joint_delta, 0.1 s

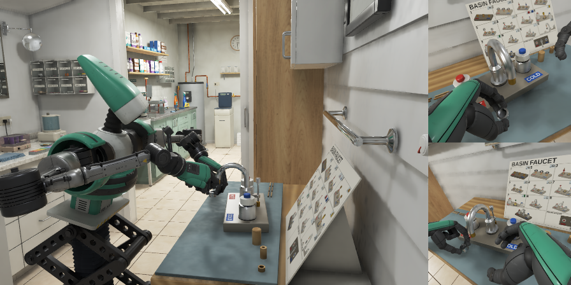R joints 113 86 -88 133 106 -42 49, 449 -128 154, -14 69 -71, 98 19 -1, 45, tips 15 16 125, 24 77 125, 6 77 125, -10 40 66, -21 39 59. L joints 95 56 -77 138 54 -69 91, 456 31 81, 2 -42 -91, -100 4 -4, 18, tips 14 -29 124, 24 -61 126, 6 -62 125, -10 -42 56, -22 -42 51. Torso joints 145. Base. Camera 713 -1161 470, -20 96 -17, 98 20 -2

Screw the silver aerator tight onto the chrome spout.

R501499502499500498500499t500501500m500499500r500500500l500500500 L518443499497464397615485t502488497i498508498m500503499r500500500l500500500
